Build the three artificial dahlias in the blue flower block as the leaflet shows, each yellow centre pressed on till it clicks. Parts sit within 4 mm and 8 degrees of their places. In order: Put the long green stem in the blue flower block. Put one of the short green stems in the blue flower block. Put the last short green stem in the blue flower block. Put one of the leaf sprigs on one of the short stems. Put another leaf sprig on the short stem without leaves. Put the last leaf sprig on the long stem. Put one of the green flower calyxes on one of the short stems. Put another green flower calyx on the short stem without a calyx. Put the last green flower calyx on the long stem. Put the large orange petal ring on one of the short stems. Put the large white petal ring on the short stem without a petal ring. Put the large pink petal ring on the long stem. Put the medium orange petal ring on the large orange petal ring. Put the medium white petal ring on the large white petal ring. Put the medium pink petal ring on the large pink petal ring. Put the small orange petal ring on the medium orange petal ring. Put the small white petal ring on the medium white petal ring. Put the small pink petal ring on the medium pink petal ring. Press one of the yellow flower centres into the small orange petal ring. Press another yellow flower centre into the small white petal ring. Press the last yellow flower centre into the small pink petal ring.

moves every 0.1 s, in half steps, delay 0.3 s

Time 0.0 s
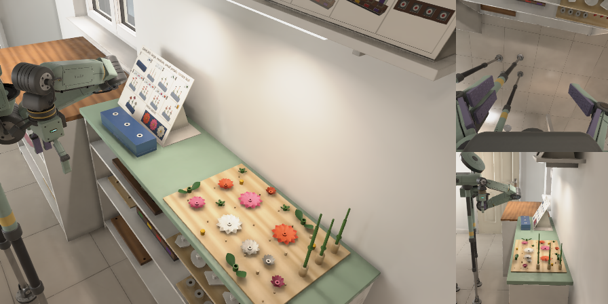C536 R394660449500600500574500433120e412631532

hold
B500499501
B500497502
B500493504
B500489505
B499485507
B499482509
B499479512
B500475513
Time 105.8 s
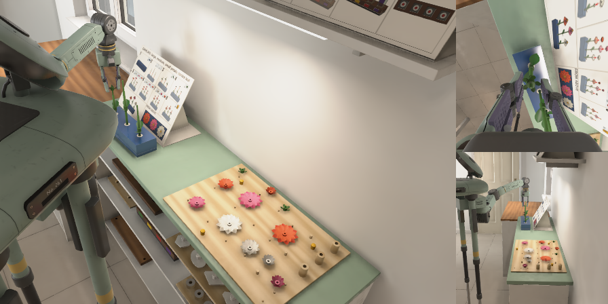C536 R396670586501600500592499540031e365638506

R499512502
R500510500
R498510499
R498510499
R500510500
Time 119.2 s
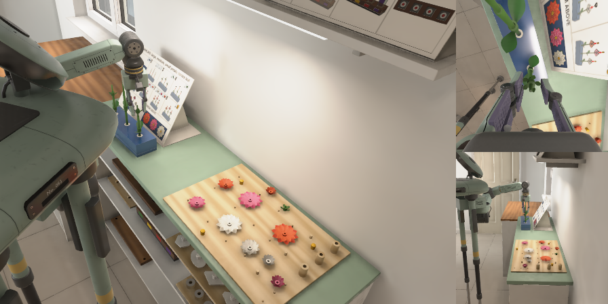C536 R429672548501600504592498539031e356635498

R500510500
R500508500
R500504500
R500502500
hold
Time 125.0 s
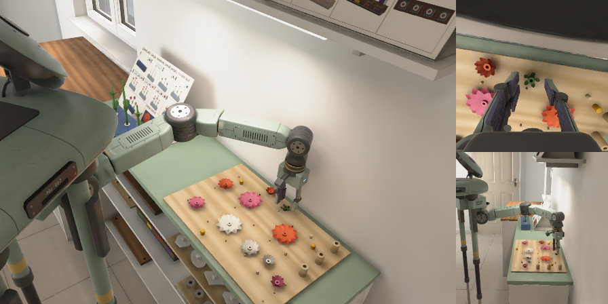C536 R566707470502600502573500432045e477649490

hold
hold
R500500500500500500482
hold
hold
hold
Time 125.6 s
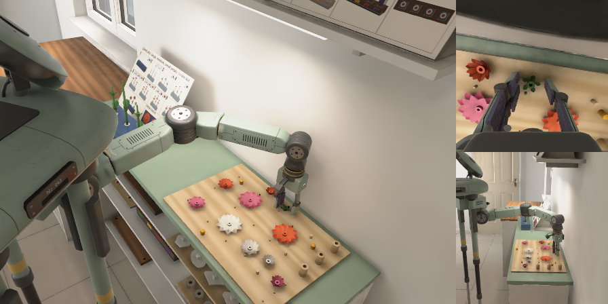C536 R566710469502600502573499432045e477651491

hold
hold
R500500500500500500495
hold
hold
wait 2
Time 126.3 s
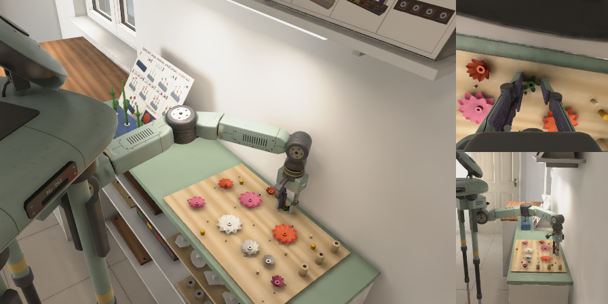C536 R566710469502600502573499432031e477651491

R500482500
R497462503
R482444511500498500500
R462434523499494502500
R441438539499488502500
R423450550499482502500
R415460556499480502500
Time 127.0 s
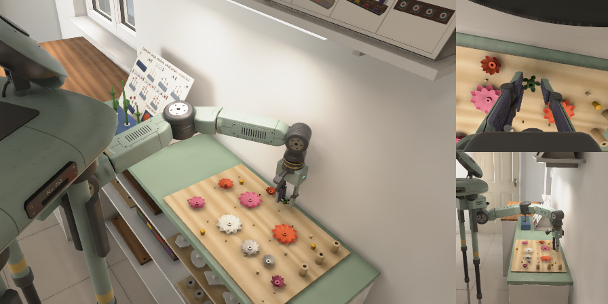C536 R563702471502600502574499433031e475647491

R413464555499480502500e417466547
R411466558500480503500
R411466558500480503500
R412466559499480502500
R412466559499480502500
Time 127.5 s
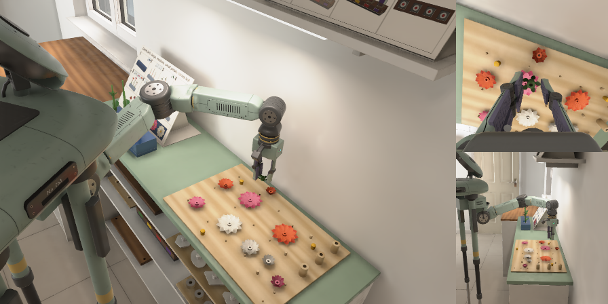C536 R540688486502600502585499447031e451636506

R412466559499480502500
R412466559499480502500
R412466559499480502500
R414468558500480503500
R415466559502480501500
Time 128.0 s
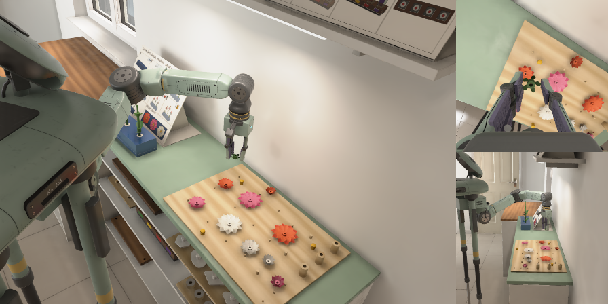C536 R516679502502600502593499464031e427631514

R415466559500480500500
R412466559499480502500
R414468558499480502500
R413468555500480503500
R412466556502480501500
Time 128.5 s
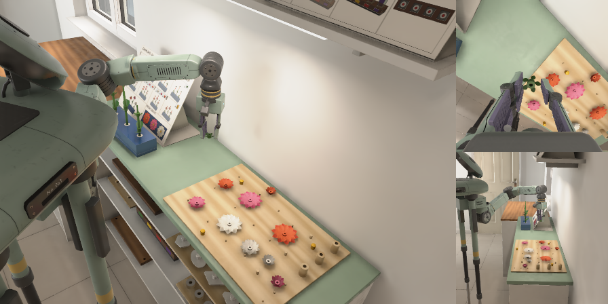C536 R496671516502600502598499480031e408628514

R415466556500482500500
R415468556499482502500e440490478
R413468555500480503500
R413468555502480501500
R412466556500480500500
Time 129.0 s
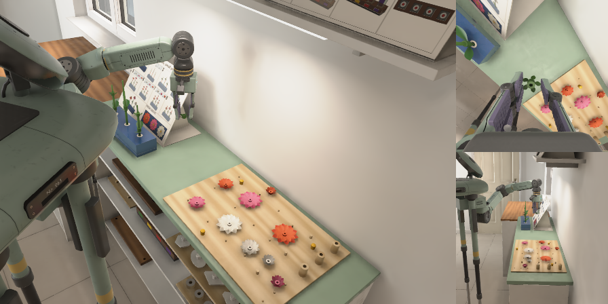C536 R470661532501600502600499499031e385626509

R415468556500482500500
R415468556502482501500
R414466558500480503500
R414466558500480503500
R415470556502480501500
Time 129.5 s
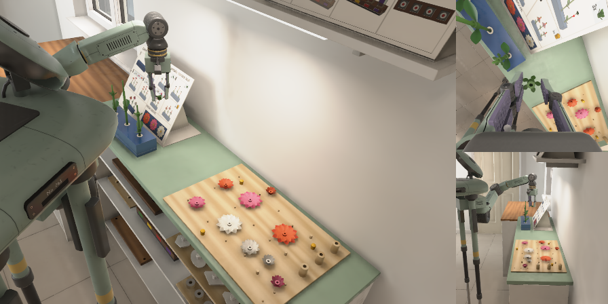C536 R449653546501600502599499515031e375625505

R416470557502480501500
R416472557502480501500
R423484553502484501500
R437498543502490501500
R460510529
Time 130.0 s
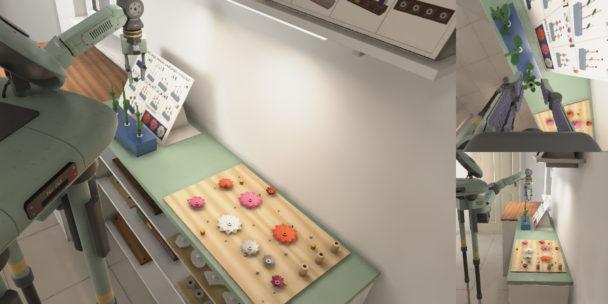C536 R423643563500600502594499535031e370622501

R484516513
R497512503
hold
hold
hold
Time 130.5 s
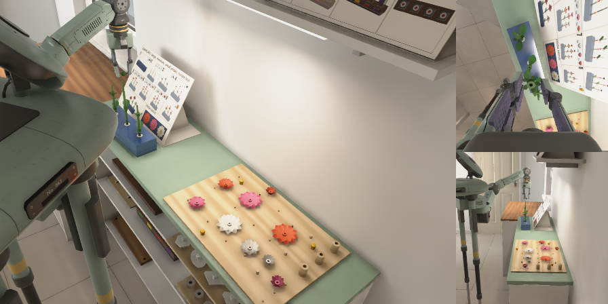C536 R414645569500600502592499539031e369623501

R501502498
R500504494
R497506492
R497506492
R497508492
R498508493
R500510497
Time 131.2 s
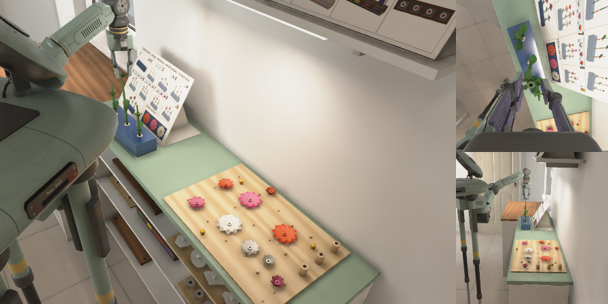C536 R413646568499600503592499540031e366624500

R500510500
R499512502
R500510500
R500510500
R500510500
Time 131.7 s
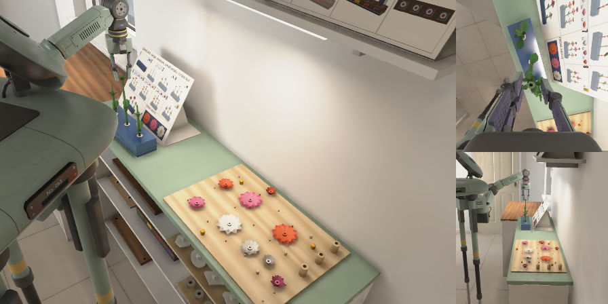C536 R413648567499600503592500539031e365625500

R500510500
R500510500
R500510500
R500512500
R500512500
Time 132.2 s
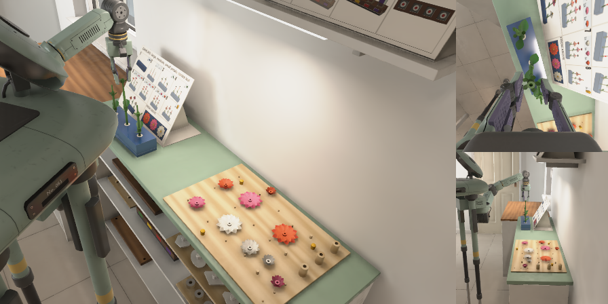C536 R413651567499600503592499539031e364627500

R500510500
R500510500
R500510500
R499510502
R500510500e495498496
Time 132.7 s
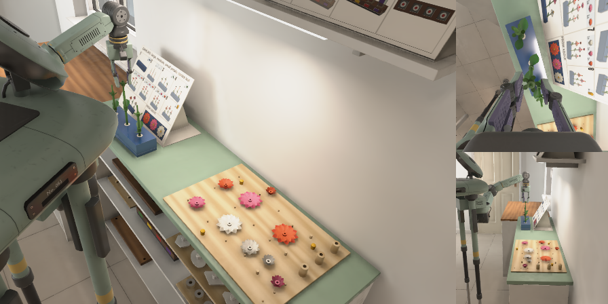C536 R413654567499600503592499539031e362628500

R500512500
R500510500
R500510500
R500510500
R500510500
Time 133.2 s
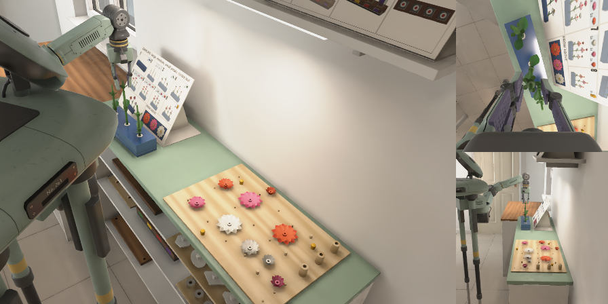C536 R413657567499600503592500539031e362629499

R500512500
R500512500
hold
R500500500
hold
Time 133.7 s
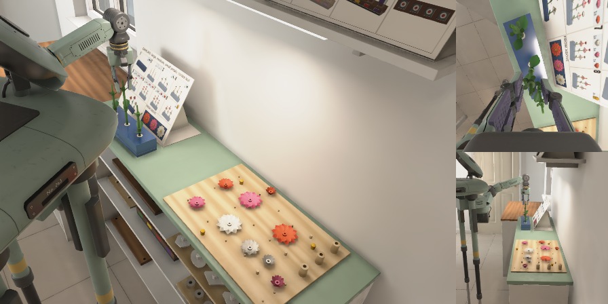C536 R413660567499600503592499539031e360630499

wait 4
R500500500500500500515
R500500500500500500513
hold
hold
hold
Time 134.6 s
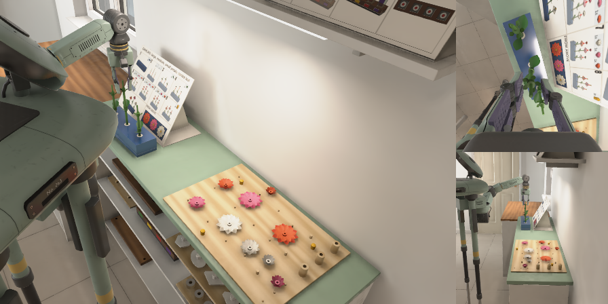C536 R413660567499600503592499539037e360630499

hold
R500482500
R501462498
R507446485
R513444469500502500500
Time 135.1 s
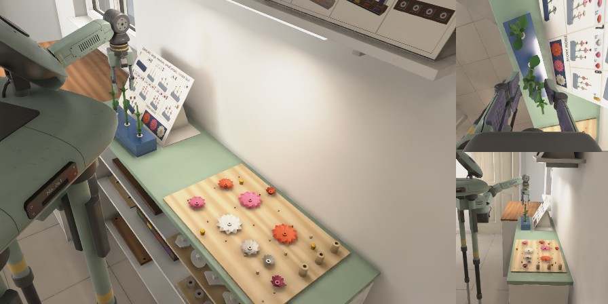C536 R413660567499600503592500539045e360630499

R536462449500510500500
R560490433500516500540
R578510427500518500540
R583522431497518500540
R584526435497516500540
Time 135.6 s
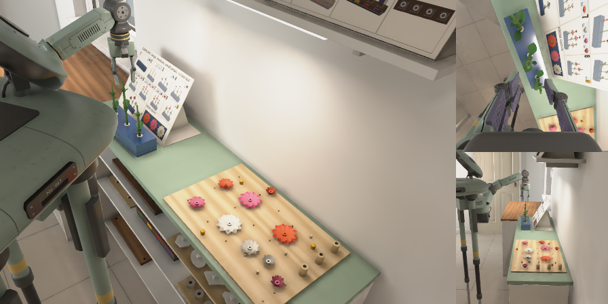C536 R420648557500600503594499533046e362624497

R589530434498516499500
R586528434498516499500
R583528434498518499500e530498518
R584528433498518499500e535496517
R583528431498516499500e541496520
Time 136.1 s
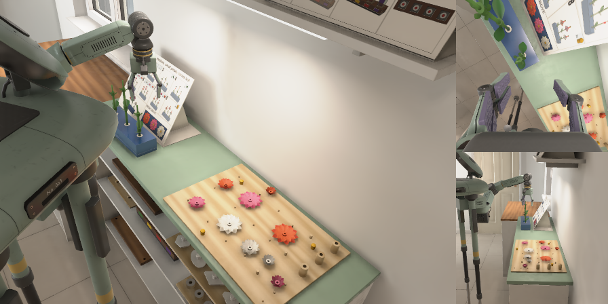C536 R443655539500600503598500519086e367625501

R583530431498516499500
R580530431498516499500
R582530428498516499500
R581528430498516499500e568514532
R580528431498516499500e575528535
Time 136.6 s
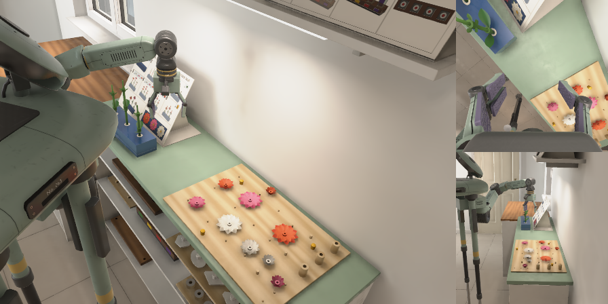C536 R463662522500600503600500504092e376624505

R583532431498516499500
R582530436498516499500
R583530434498516499500
R583530434498516499500
R584530433498518499500
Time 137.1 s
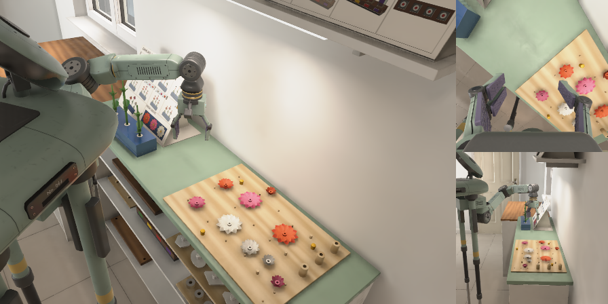C536 R488671502500600502599500488092e400627513

R583528434498516499500e600530507
R580528434500516497500e604538502
R581530433501516498500
R583530431500516500500
R583528431498516499500
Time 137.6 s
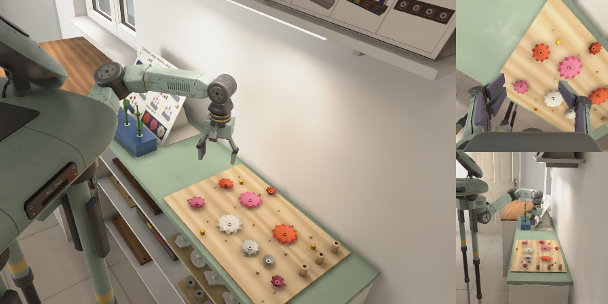C536 R508678485500600500597500474092e421630514

R584530433500518497500
R583528434500516497500
R582528436498516499500
R582528436498516499500
R582530436500516497500
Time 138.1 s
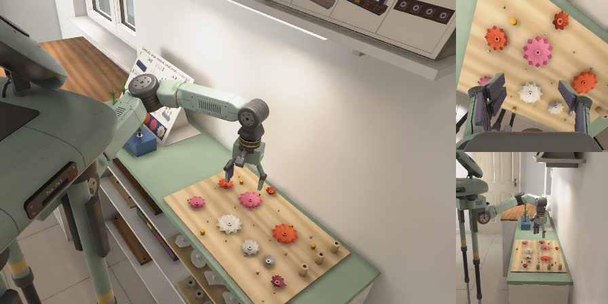C536 R532687465500600500591500458092e452635506

R582532436501518498500
R580536437501516498500
R568542448500510497500
R552546461
R530540478
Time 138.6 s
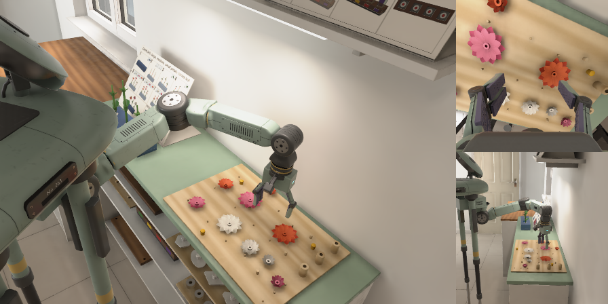C536 R554696447499600500583501445092e475642489

R511528493
R502516501
hold
hold
hold
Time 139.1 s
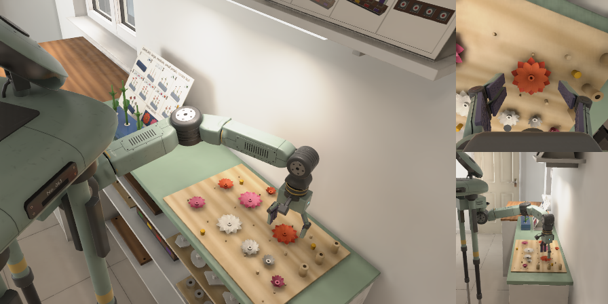C536 R561704441500600500582500443092e482647483

R500510500
R499522502500502500500
R499528502
R500526500
R500520500
R500512500
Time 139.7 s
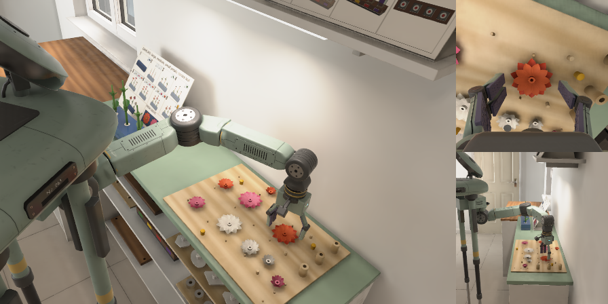C536 R561707441500600500582500443092e481648484

hold
hold
R500500500500500500484
hold
hold
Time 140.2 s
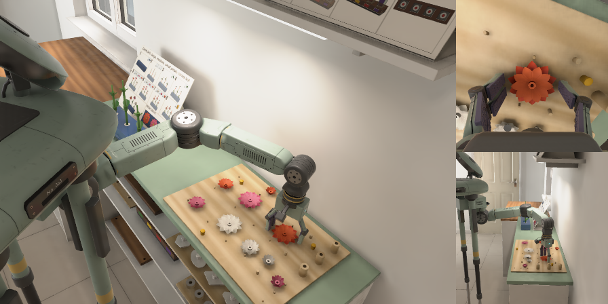C536 R561711442500600500582500443092e481650484

hold
hold
hold
R500498500500500500496
hold
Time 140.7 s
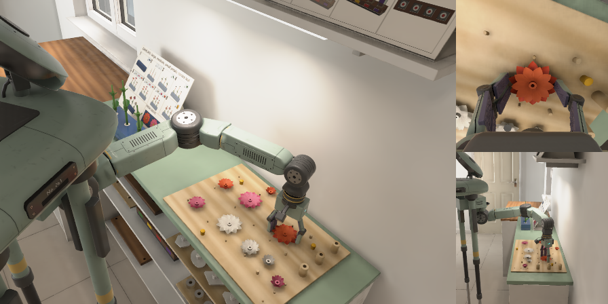C536 R561711442500600500582500443079e481650484

R500500500
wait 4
R500480500
R496460502
R480442517500498500500
R460436534500496500500
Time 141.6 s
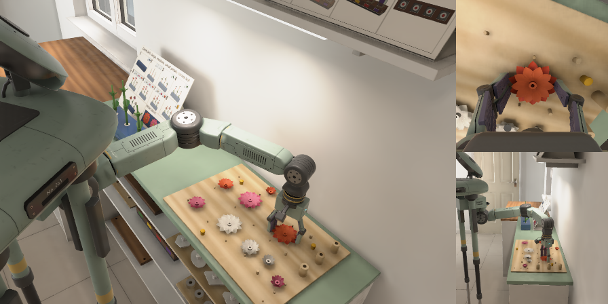C536 R561710442500600500582500443078e481650484

R442440553499494502500
R428452562500490503500
R420460569500490503500
R419464570499490502500
R419468570499490502500
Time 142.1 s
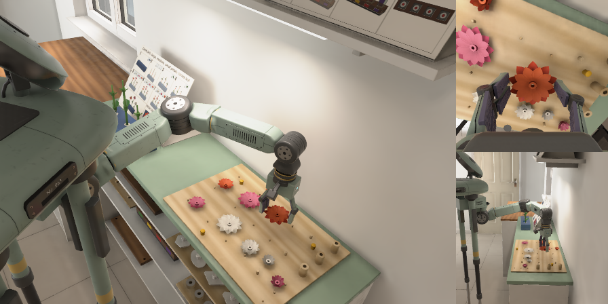C536 R551696450501600500584499445078e474642491

R420468569500490503500
R418466572500490503500
R418466572500490503500
R419466570499490502500
R420466571499488502500
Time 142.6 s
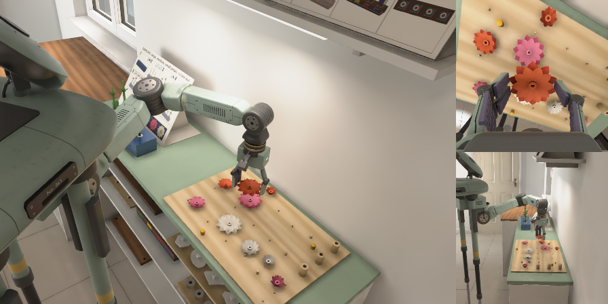C536 R527685470501600500589499454078e446635509

R420468571500488503500
R418468574500490503500
R418468572500490500500
R419468573500490500500
R420470571500490503500
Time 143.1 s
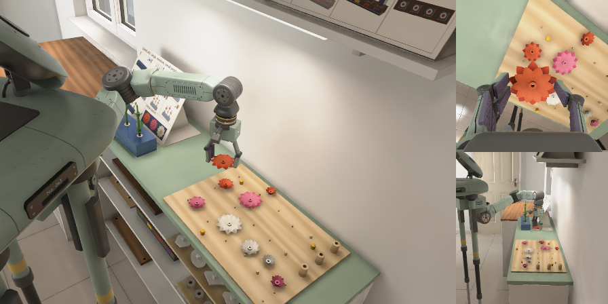C536 R508677487501600500593499463078e426633515

R420470571500490503500
R420468571500490503500
R420468571500490500500
R419468573500490500500
R419468573500490503500e433490480
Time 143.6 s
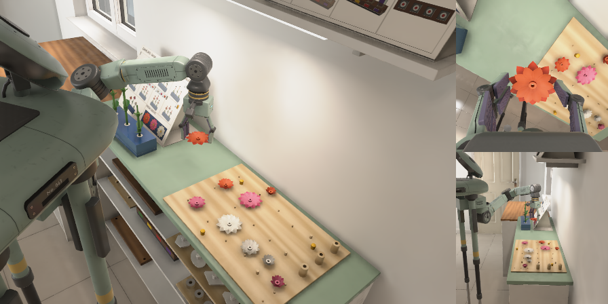C536 R484668508501600500596499472078e398633516

R420470571500490503500e435468468
R420468571502490501500e439470466
R420468569502490501500e451486474
R419466570502490501500e459496480
R422468570500490500500e467494483
